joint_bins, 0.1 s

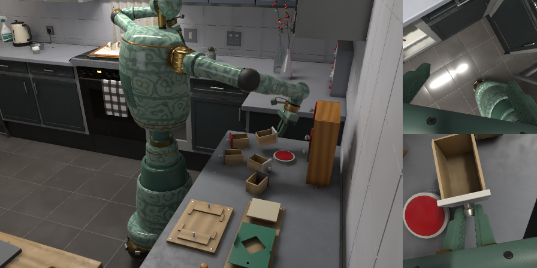R joints 86 69 -103 76 -113 105 -9, 393 -495 79, -31 11 -94, 32 95 0, 14. L joints 53 113 -33 129 132 -89 51, 330 438 327, 34 -1 -94, -1 -100 1, 110. Torso joints 384. Base. Camera -564 -1578 807, 41 79 -46, 89 -46 -2

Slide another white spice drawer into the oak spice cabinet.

132 138 128 144 119 122 110 0 128 128 128 128 128 128 128 255 128 128 128 128
